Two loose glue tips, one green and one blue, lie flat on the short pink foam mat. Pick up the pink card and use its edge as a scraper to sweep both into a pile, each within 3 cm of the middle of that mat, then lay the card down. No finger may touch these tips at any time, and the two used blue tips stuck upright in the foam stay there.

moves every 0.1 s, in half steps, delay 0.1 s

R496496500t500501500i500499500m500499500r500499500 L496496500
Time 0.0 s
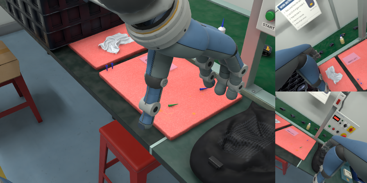C540 R519600367500600500580500560153t526483696i537667699m507668700r478668694e440441353 L465593508500600500420500440154t526517696i537333699m507332700r478331694e351460514

R495498507t500509502i500491501m500491500r500491500
R495500519t500512502i500487501m500488500r500488500
R496506544t500516501i500487500m500488500r500488500
R497512569t500511500i500488500m500488500r500488500
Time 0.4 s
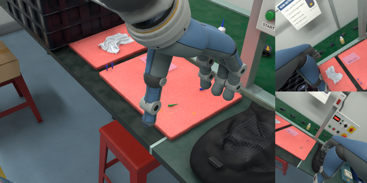C540 R519600368500600500580500560137t527493698i537655700m507658700r478658694e440441353 L465592508500600500420500440154t526517696i537333699m507332700r478331694e351460514

R495518598t500509499i500488500m500488500r500488500
R495522619t500511500i500487500m500488500r500488500
R493524634t500512500i500488500m500488500r500488500
R494524640499498498500t500511500i500495500m500489500r500489500
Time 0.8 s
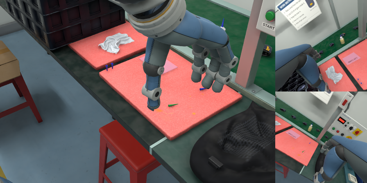C540 R519604383499600500580501560106t527508698i537638700m507642700r478642694e440443362 L465592508500600500420500440154t526517696i537333699m507332700r478331694e351460514

R492526641t500503500i500496500m500495500r500495500
R495526642t500502500m500496500r500497500
R492526641503498498500t500503500i500497500m500499500e498550596
R495526642503498498500t500516499i500491500m500495499e496552593 L497498499
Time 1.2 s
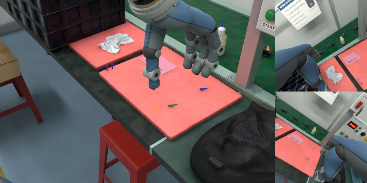C540 R519608404499600498580502560092t527515698i537633700m507634700r478634694e439448377 L465592508500600500420500440154t526517696i537333699m507332700r478331694e351460513

R492526641t500504500i500497500m500498500
R494526640t500497500i500502500m500500501
R493526639i500505500m500502500
R496526635502498496500m500501500
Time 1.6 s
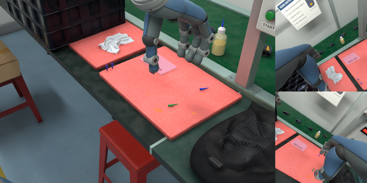C540 R519613426499600499580502561086t527519698i537631700m507632700r478634694e437454391 L465593508500600500420500440154t526517696i537333699m507332700r478331694e351460513

R495530630
R496532623
R495536619
R496538611e508572553
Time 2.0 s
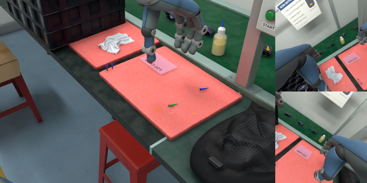C540 R518619446499600499579502561089t526517698i537632700m507633700r478634694e436461401 L465593508500600500420500440154t526517696i537333699m507332700r478331694e351460513

R496540604503498498500e511576549
R497542597
R498540587
R498538575
